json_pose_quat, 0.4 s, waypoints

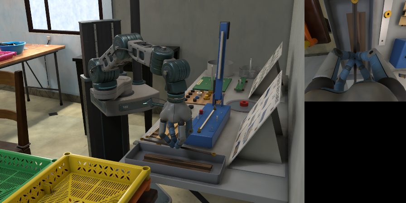R 688 -40 94, -1 1 -100, 16 99 1, 5, tips 0 -13 155, 12 0 155, 0 11 155, -13 0 155. Base. Camera 1571 -578 613, -84 43 -33, 46 89 -2
{"arm": {"position": [0.688, -0.040, 0.094], "rotation": [0.005, -0.081, -0.997, -0.003], "gripper": 0.005, "thumb": [0.000, -0.013, 0.155], "index": [0.012, 0.000, 0.155], "middle": [0.000, 0.011, 0.155], "ring": [-0.013, 0.000, 0.155]}, "base": [0.000, 0.000, 0.000]}

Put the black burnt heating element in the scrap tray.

{"arm": {"position": [0.701, -0.058, 0.068], "rotation": [0.001, -0.039, -0.999, 0.001], "gripper": 0.000, "thumb": [0.000, -0.003, 0.149], "index": [-0.004, 0.000, 0.145], "middle": [0.000, -0.006, 0.145], "ring": [0.001, 0.000, 0.146]}}
